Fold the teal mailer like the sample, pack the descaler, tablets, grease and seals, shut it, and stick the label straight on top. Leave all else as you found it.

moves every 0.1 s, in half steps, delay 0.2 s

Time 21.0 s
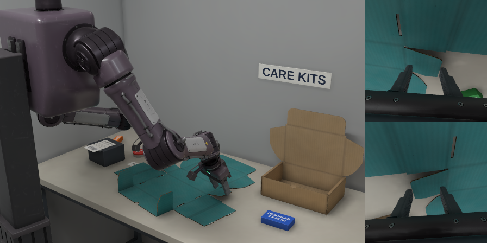C519 R529700633528590533436492577051e483620536 L476700696537590522435507576051e376627648

R484472516 L513472482
R506488490e509496493 L490488508497500498500
R530508462505500503500 L466510538495500497500
R531546463506500506500 L467548536494500494500
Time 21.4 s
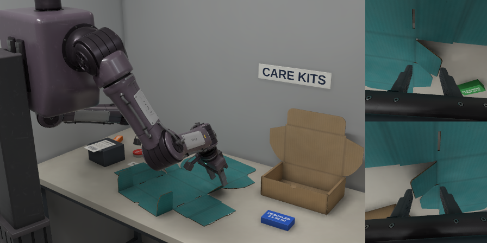C519 R526693636528590533436492576051e482620537 L478693693537590522436507576051e376627647

R511574481506500506500 L485574514494500494500
R492552505 L505552491496500495500
R480512523502500501500 L518512478
R476470525503500502500 L518470473498500496500
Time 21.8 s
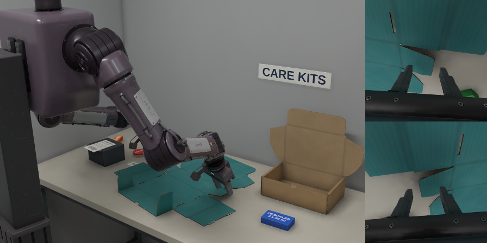C519 R531702630524590536436487576050e483620535 L473702699540590518436513576051e376627648

R479440520505500503500 L514440476496500495500
R473440526505498503500 L520440470
R473454530 L525454466498500499500
R469466537 L531466463
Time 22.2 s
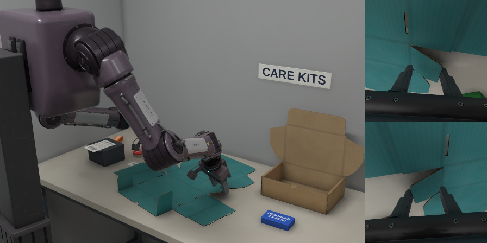C519 R527698635523590538437484576050e482620536 L477698695542589516436516575051e376628645

R467474541 L534476462
R466490538504500505500 L531490463495500497500
R468504535509500508500e496502523 L529502463491500492500e520500493
R469512533513500510500 L527512462488500488500
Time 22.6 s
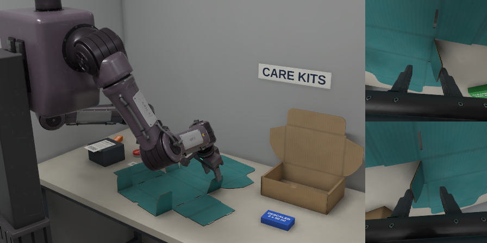C519 R521690643522589539436483575050e480621539 L484691687542589516436517575051e379628643

R469516533514500511500 L527518462487500487500
R471526529514500511500 L525524466486500489500
R473532526513500513500 L522530471486500489500
R480538518513500513500 L517538480487500487500
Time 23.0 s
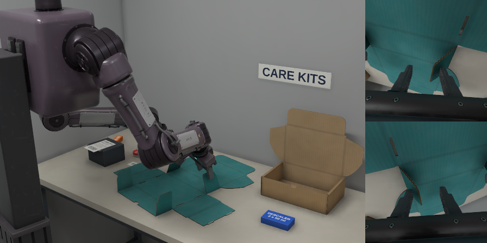C519 R514692651516587547438472573050e478622543 L491693679549587508438528573051e382628640

R488538512513500510500 L510540487488500488500
R494524503509500505500 L501524494492500493500
R499500497502500501500 L496500500498500499500
R509466484493500496500 L486466512506500506500
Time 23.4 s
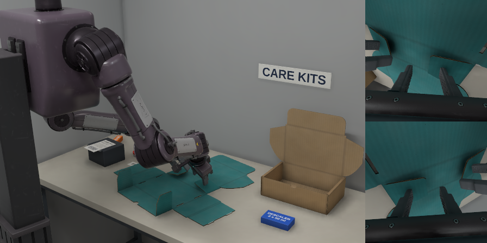C519 R510701656508583555441459570050e476623547 L495701674556583499441541570051e387628638

R524428470486500489500 L474428529513500513500
R532412461481500484500 L465412535519500516500
R530420453481500484530 L458422536519500516529
R521464429485500486500e516490454 L432466532516500512500
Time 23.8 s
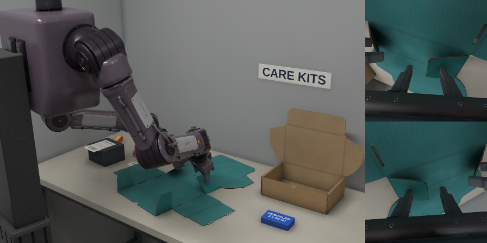C519 R513694652512585552440464572050e477623543 L492694678553585503439535571051e383628638

R511510407490500489500 L409510528512500507500
R504528395493500491500 L396530522509500505500
R503528393493500491500 L396530520509500505500
R503530393493500491500 L397530521509500505500
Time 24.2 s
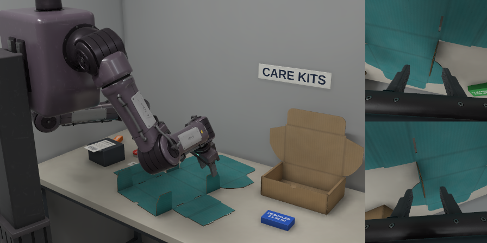C519 R518686637520588542437479575054e479621531 L478686685545588514437521575068e372629639

R504532395493500491500 L398532523509500505500
R504530398493500491500 L398532523509500505500
R503528404493500491500e504462435 L404528520509500505500
R502516441 L442516512
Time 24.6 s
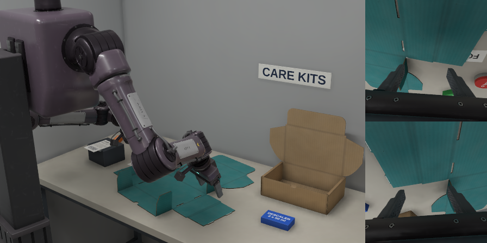C519 R518693614526589538436487576080e478616512 L455693690542589520436513576080e354627638

R500504481 L481506505
hold
L500500500
hold
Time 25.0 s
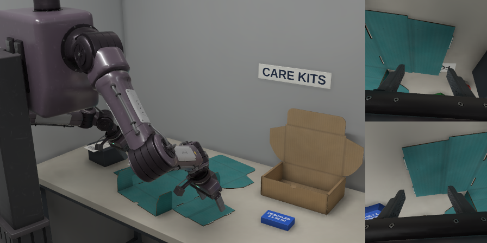C519 R519696600529589535436491576080e478611503 L442697693540589523436509576080e345624637

hold
R496498495 L496498495
R496496495 L496496495
R497496498
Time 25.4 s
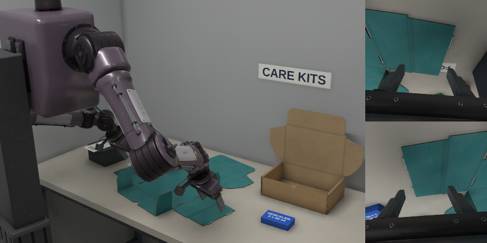C519 R519697601529589535436491576080e478611503 L442697693540589523436509576080e345624637

L498498499
hold
hold
R497514501 L497512501503500499500
R497528505501500498500 L498528503
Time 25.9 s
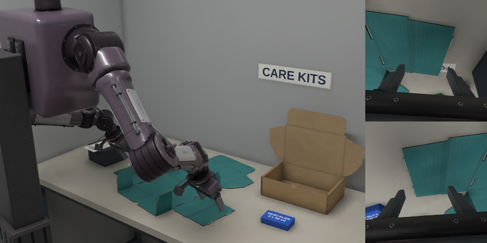C519 R519696600529589535436491576080e478610503 L441696692540589523436509576080e345624637

R496534507 L498534503
R497532505 L498532503
R498524503 L500522500
R496514502 L501512498
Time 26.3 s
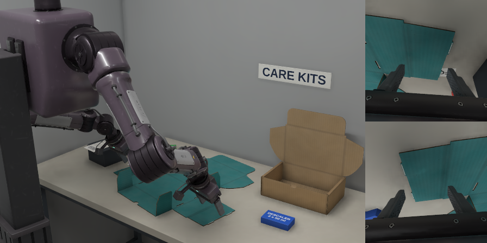C519 R518701601530589535436491576080e477612505 L441701693540589524436508576080e345624637

R492506505 L504506493
R491500507 L507500488
R491498507 L505498491
R495496504 L503496495
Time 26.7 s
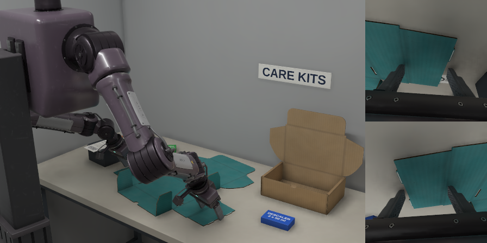C519 R518705602530589535436492576081e477614507 L442705692540589524436508576080e347625638

R495488504 L501488494
R494478506 L502480492
R489468507502500501500 L503470490
R487460511 L507460488e493498500
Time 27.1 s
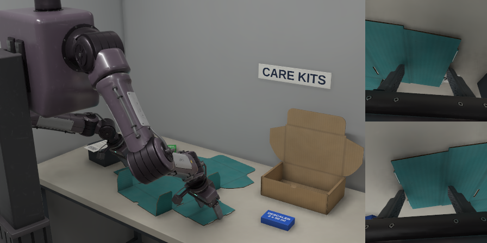C519 R518705603530589535436492576081e477614507 L442704692539589524436508576080e347625637

R484458516 L513458482
R481460521 L516462477
R476464525 L519466472
R472468528 L523472469
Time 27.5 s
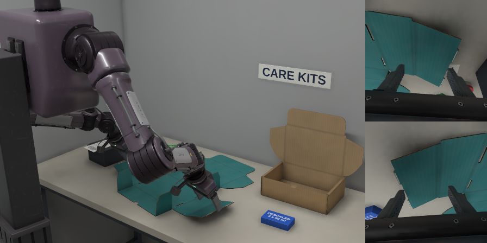C519 R516697604531589534436493577081e477613505 L444696691539589525435507576081e345624637

R479472525 L519474476
R482478519 L515478479
R497480501502500501500 L499480497498500499500
R516486477503500502500 L481486521498500496500
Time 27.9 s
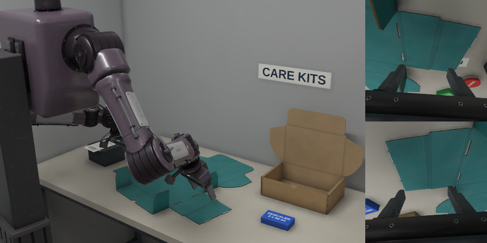C519 R512690610530589535436492576080e476614507 L448690685540589524436508576080e346624636

R535514453503500502500e511478474 L460514544496500495500
R545546443503500502500 L451546555
R533574459505500503500 L466574538497500498500
R511582486 L486582515497500498500
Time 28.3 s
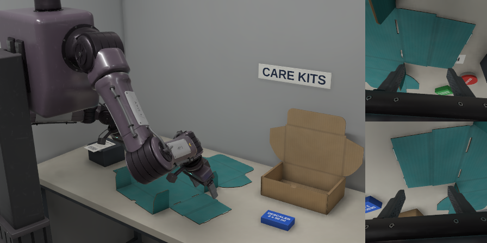C519 R515689605529588537436489576080e477612503 L445689689541588522436511576080e345624634

R491552511502500501500 L505552491
R479512525 L520512474499500497500
R475472522502500501500 L520472474
R478446517503500502464 L514446476498500499464
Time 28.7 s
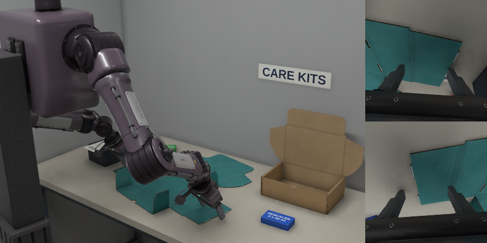C519 R519704601527588539436486576080e476614505 L441704693542588520436513576080e347625636

R479438520503500502500 L515438474497500498500
R479444525502500504500 L518444473498500496500
R486466515 L514466485
L505490496498500499500
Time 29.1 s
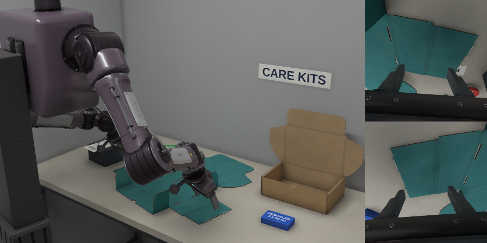C519 R514695607526588541436484575080e475614504 L446695687544588519436516576076e347625633

hold
hold
R498498499
hold
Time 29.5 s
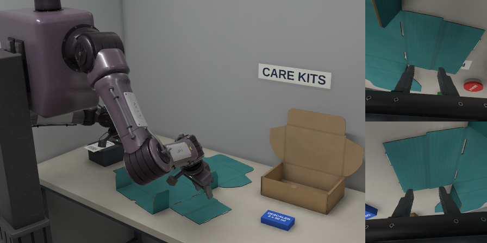C519 R512691609525588541437483575044e475614505 L447690686545587518437517575044e347625632

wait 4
R499500502 L500498500
hold
L500500500
hold
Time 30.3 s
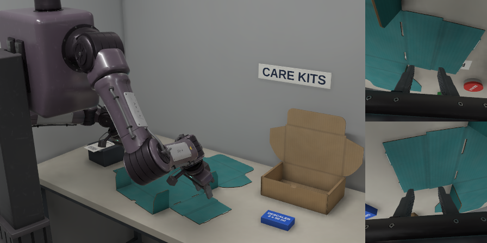C519 R512691609525588541437483575044e475614505 L448690686545587518437517575044e347626632

hold
R488472512 L507470488
R477444524e503500506 L520444474
R469438533503500502500e502506513 L527440462497500498500
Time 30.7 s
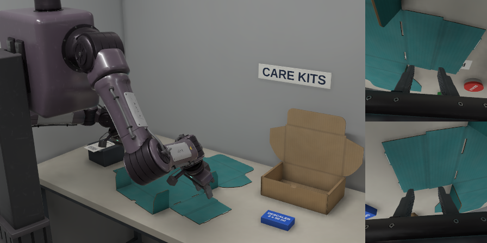C519 R512691609525588541437483575044e475614505 L448691686545587518437517575044e347626632

R462446540507500504500 L534446455493500496500
R454458554509500508500 L545458448491500492500
R446472564513500510500 L553472438488500488500
R443488566514500511500 L552488435487500487500
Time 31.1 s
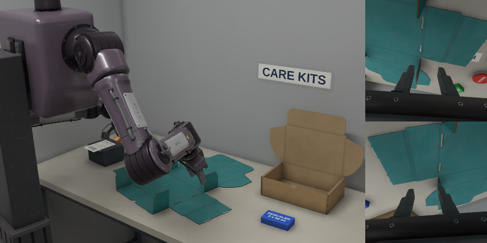C519 R506679616524587543437480575044e474615507 L454678678546587516437520575044e350627628

R446504561513500513500 L549504436487500487500
R450522557512500512500 L546522441487500490500
R459526546509500508500 L537528452491500492500
R489488510498500496500 L508490486503500502500
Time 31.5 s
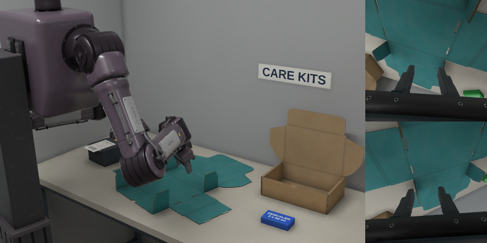C519 R494676630516584552440467573044e470621515 L466676665554584508439532572044e355628623

R517444475485500486500 L479442520516500512500
R530424457479500481500e510496503 L463422539520500517500
R534428455477500480500e498506515 L462428540521500519500
R526454467480500483500e494508522 L473454530520500517500
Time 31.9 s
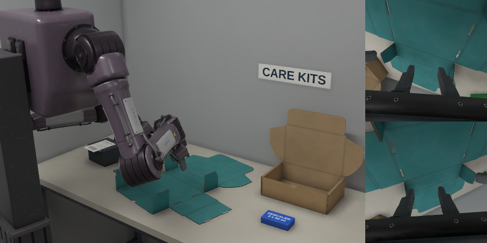C519 R492673634517585550439469573044e469622518 L468673661552585510438530573044e356628625

R514484480484496488540 L488486516516504512500
R496506484485480494500 L518514490511518502500
R481522477484464500500 L545534464507532492500
R474528473485456503500 L556540452507540488500
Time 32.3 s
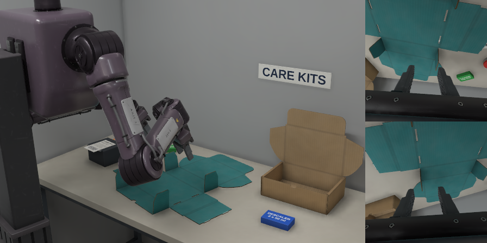C519 R497663626528588538435488575044e469623521 L463663668542588522437512577044e353627635

R473528475485454503500 L560538449505542487460
R473528475485454503500e505504519 L560540449505542487460
R475528476485454503500 L560540449505542487460
R476528477485456503500e526496515 L557540450505540487500
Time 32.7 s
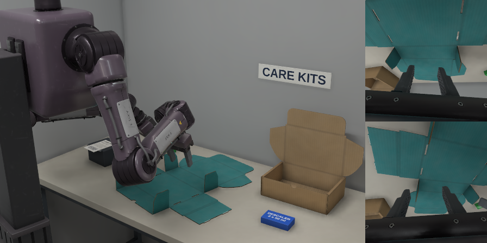C519 R493669622516593534415496552067e464625523 L475671659553584513461511592044e356626642

R474528478485456503500e545486510 L557540447505540487469
R473528475485454503500e561478506 L556540449505542487500
R476528474485454503500e563474507 L556540449504542489500
R476528474485456503500e564472510 L554542451504540489500
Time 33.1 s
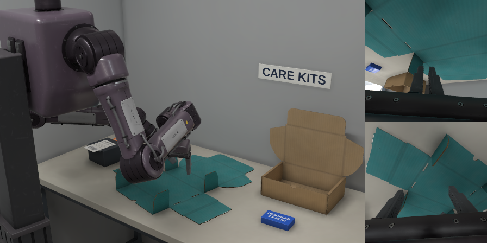C519 R487675617504596527402498520084e471624526 L488681648563578498492508599002e365627646

R478528475486456504500e562468513 L551546453505540487500
R479528473485454503500e555470521 L537556461505542487500
R478528475485454503500e547472527 L522558474504538489500
R478530478485456503500e539476532 L510538487502524492500
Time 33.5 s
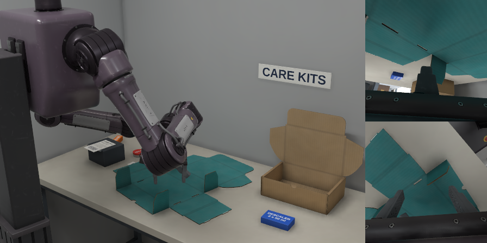C519 R482682611495599515401497485084e485617527 L500691637566573481524503597000e378627649

R483532481485456503500e530482539 L500510496
R488534486485456503500e524486546
R493532491486458504500e517490550
R498518496492474502500e508494533
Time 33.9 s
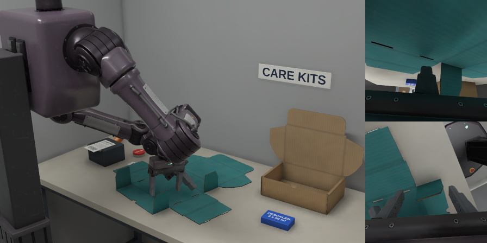C519 R478689606490600500413491452084e493612533 L504700634566569470542499591000e387625650

hold
hold
R498498499
hold
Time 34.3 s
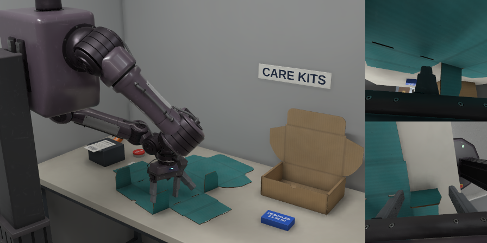C519 R478694605490599491424486436084e495611540 L504700634566569470542499591000e387625650

hold
R498476503505520499460e517484487 L484464516497484505540
R502454504514540496500e531468467 L468436535497470510540
R514452499516546496500e535458456 L445448554497466510540
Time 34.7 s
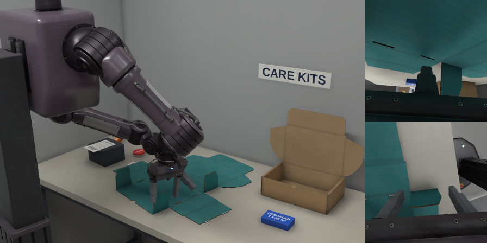C519 R478694605490599491424487437084e495611540 L504699634566569470542499591000e387625650

R528460496515546497500e534456455 L428474567496464511540
R541472497514546499500e520464451 L421492574496464511540
R549482496515546497500 L422498577496466511540
R552492494515546497500 L423500580496466511540
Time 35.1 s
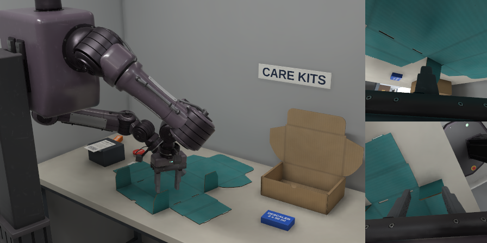C519 R481684605492600505407494464052e503602530 L493689645565574485518505598000e371626651

R553496492514544496500 L422498577497464510540
R554502490514544496500e489490452 L420498573497464510540
R554506490516546496500 L420498573496466511540
R553510489516546496500 L420498576496466511540
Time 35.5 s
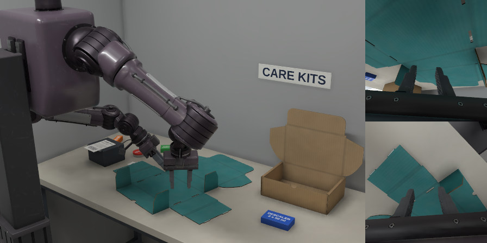C519 R493682604498598518400498498044e503597518 L476689663561579500490508599042e356624651

R552514491514544496500 L420500576497466510539
R551520493514546496500 L420502576497464510500e465484505
R548524493516546496500 L422506573496464511500
R547528491516546496500 L433528563496466511500
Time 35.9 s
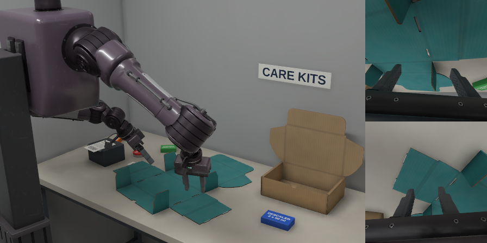C519 R506684602508596528406499533044e500595509 L458689680553584512463510593100e345620651

R543532490516546496500 L446548545497468510500
R528540496516544496500 L471532522497480505500
R514542496514542496500 L491510507
R504526498508526498500
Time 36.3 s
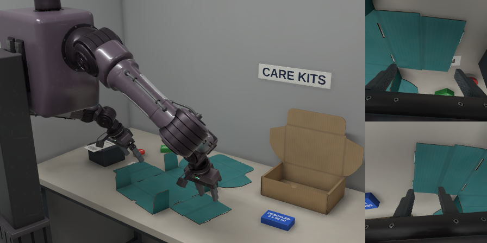C519 R516691600522591534423495564044e496597505 L443695693542588522440509579110e341619650

L499498497
R497500501
hold
R498504499 L498502499
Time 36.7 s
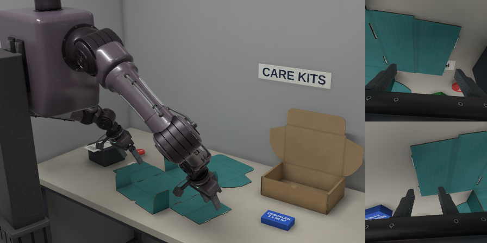C519 R519697600530589535438491578044e493600505 L442696694540589522437509578110e342619650

R496526500 L498514499
R495548501 L501526498
R496540500498500499500 L502532497
R497520501 L499530497
